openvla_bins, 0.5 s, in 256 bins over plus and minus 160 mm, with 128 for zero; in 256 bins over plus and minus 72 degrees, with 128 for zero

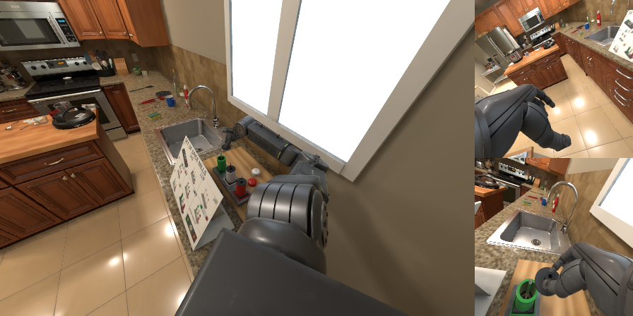R -57 -69 817, -37 73 58, -16 -66 73, 5, tips 13 26 104, 13 50 105, 5 37 53, -8 35 48, -18 34 43. L -486 433 65, 18 60 78, 71 47 -53, 37, tips 12 -5 104, 13 -73 106, 5 -37 62, -9 -34 55, -18 -33 50. Base. Head -65 42. Camera 1620, 0 -75 -67

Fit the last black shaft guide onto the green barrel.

127 134 131 128 128 128 0 128 128 128 128 128 128 128 128 128 128 128 128 128 128 128 128 128 128 128 128 128 117 128 128 128 128 128 128 128 128 128 128 128 128 128 128 128 128 128 128 128 128
